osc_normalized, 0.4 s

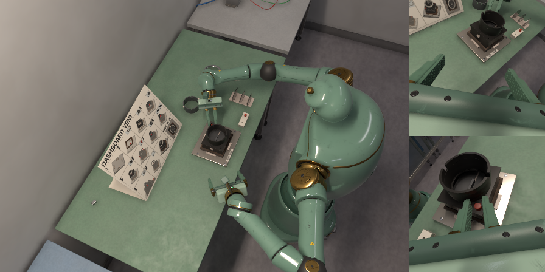R 542 29 88, -41 71 -58, 86 51 0, 20. L 374 295 178, 52 -63 -57, -77 -64 0, 110. Base. Camera 201 756 1406, 23 -43 -87, -91 -40 -4

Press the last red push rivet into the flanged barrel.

[-0.011, -0.031, 0.154, 0.001, 0.000, -0.049, 0.64, 0.111, -0.047, 0.102, 0.006, 0.008, -0.028, -1.00, 0.000, 0.000, 0.000]
